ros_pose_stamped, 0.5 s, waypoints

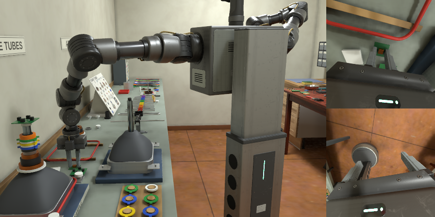R 398 -357 313, 0 -1 -100, 11 -99 1, 110. L 162 697 18, -1 0 -100, -35 -94 0, 23. Base. Camera -1028 754 516, 91 -35 -23, -36 -93 -2
right_pose: {position: {x: 0.3980, y: -0.3568, z: 0.3134}, orientation: {x: 0.998, y: 0.057, z: 0.001, w: 0.003}}
right_gripper: {position: 0.1100}
left_pose: {position: {x: 0.1622, y: 0.6967, z: 0.0176}, orientation: {x: 0.984, y: -0.177, z: -0.002, w: 0.002}}
left_gripper: {position: 0.0231}
base: {forward: 0.0000, left: 0.0000, turn_left: 0.000}

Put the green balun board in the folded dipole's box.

right_pose: {position: {x: 0.3979, y: -0.3572, z: 0.3132}, orientation: {x: 0.998, y: 0.057, z: 0.001, w: 0.003}}
left_pose: {position: {x: 0.1621, y: 0.6958, z: 0.0209}, orientation: {x: 0.984, y: -0.177, z: -0.002, w: 0.002}}
left_gripper: {position: 0.0001}
